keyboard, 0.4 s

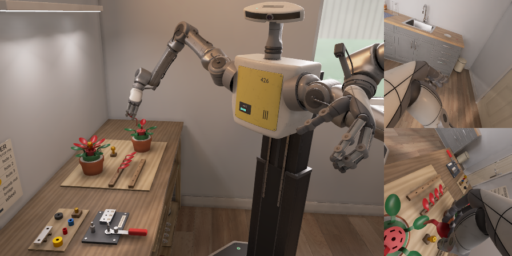R -326 546 1572, -35 93 7, 3 8 -100, 16, tips 15 29 135, 25 75 136, 6 47 125, -12 65 133. L 256 237 541, -77 63 -12, -25 -13 96, 104, tips 9 10 133, 25 -112 135, 6 -113 135, -11 -113 131. Base. Camera 785, 1 37 93, 100 -2 0

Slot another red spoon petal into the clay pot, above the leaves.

R> d1 w33 e17 x15
